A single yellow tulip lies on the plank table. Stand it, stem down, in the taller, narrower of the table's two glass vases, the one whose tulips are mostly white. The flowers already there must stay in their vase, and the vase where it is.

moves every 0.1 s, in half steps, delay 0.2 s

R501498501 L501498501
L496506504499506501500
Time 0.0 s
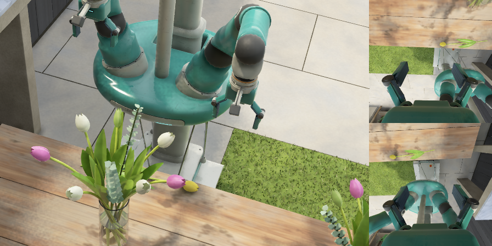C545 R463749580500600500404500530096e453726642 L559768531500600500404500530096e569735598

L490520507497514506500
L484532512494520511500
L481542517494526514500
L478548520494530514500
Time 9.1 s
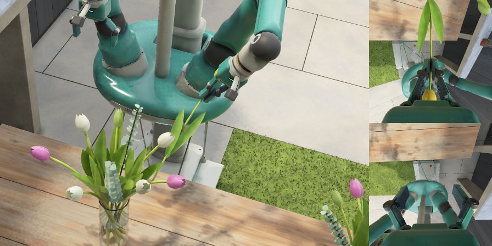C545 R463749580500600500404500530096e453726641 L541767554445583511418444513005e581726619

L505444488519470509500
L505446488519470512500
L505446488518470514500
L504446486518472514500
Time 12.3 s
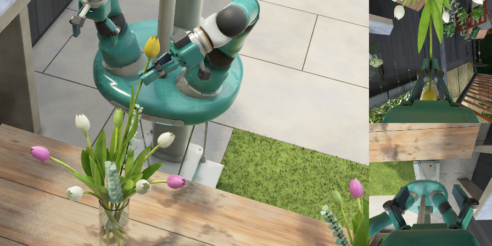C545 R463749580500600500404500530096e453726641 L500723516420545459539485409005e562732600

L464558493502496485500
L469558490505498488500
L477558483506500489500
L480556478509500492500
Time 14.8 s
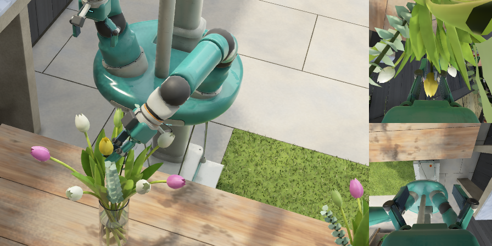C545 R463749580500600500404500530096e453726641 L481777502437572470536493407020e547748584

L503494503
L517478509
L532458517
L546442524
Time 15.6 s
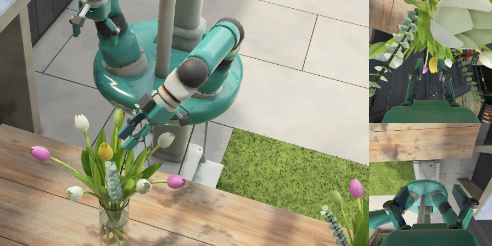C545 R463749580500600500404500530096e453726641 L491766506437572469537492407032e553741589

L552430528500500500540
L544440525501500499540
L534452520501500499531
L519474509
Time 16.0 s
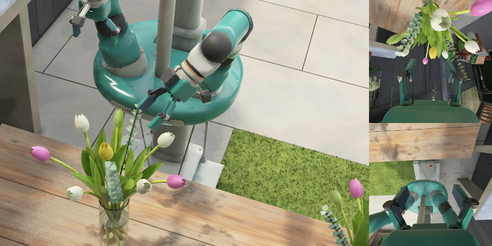C545 R463749580500600500404500530096e453726641 L504749513437571469537492407071e558737594

hold
hold
hold
hold
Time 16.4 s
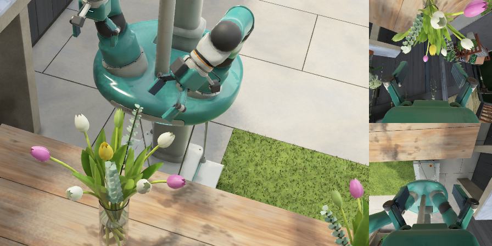C545 R463749580500600500404500530096e453726641 L508744515438572470537493407095e559737594

hold
hold
hold
hold
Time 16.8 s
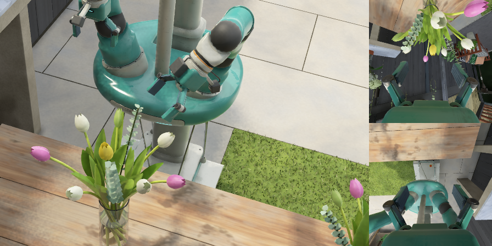C545 R463749580500600500404500530096e453726641 L508744515438572470537493407096e559737594

hold
hold
hold
hold
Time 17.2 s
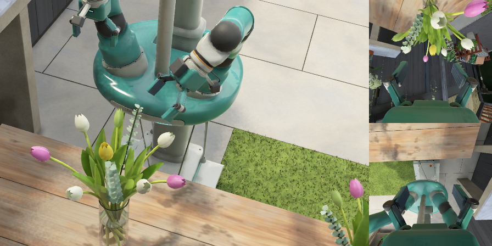C545 R463749580500600500404500530096e453726641 L508745515438572470537493407096e559737594

done
